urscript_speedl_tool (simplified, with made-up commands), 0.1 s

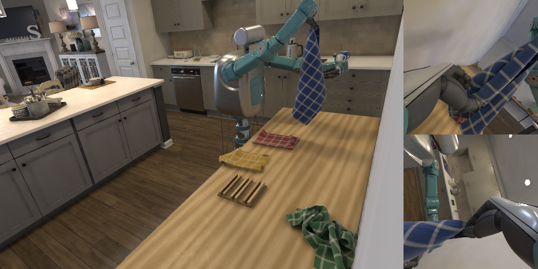R 598 136 1505, 59 73 35, -1 -42 91, 0, tips 14 37 126, 17 49 125, 5 48 126. L 691 414 1552, -99 10 -14, -14 0 99, 34, tips 15 -22 124, 21 -71 125, 4 -72 125. Base. Camera 1616, -5 43 90, 99 11 0

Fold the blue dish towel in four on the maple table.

right: speedl(in_tool([0.000, 0.000, 0.000, 0.00, 0.00, 0.00]), a=5)
right: rq_move(255)
right: set_thumb([0.000, 0.000, 0.000])
right: set_index([0.000, 0.000, 0.000])
right: set_middle([0.000, 0.000, 0.000])
left: speedl(in_tool([0.000, 0.000, 0.000, 0.00, 0.00, 0.00]), a=5)
left: rq_move(164)
left: set_thumb([0.000, 0.000, 0.000])
left: set_index([0.000, 0.000, 0.000])
left: set_middle([0.000, 0.000, 0.000])
set_base([0.000, 0.000, 0.00])
